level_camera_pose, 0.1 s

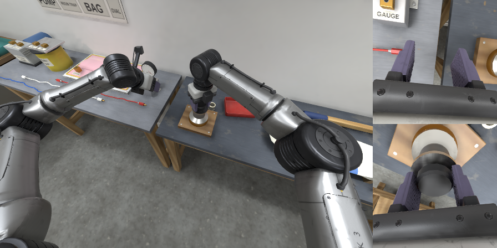R 58 405 356, 0 100 0, 90 0 44, 49. L -153 373 434, 23 78 58, 93 -1 -36, 56. Base. Head 21 57. Camera 530, 0 84 54, 100 0 0
R515601339500600500590500544049 L462593359523578558593499464056 B500500500 E500500

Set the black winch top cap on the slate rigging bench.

R515600339500600500590500544039 E499500
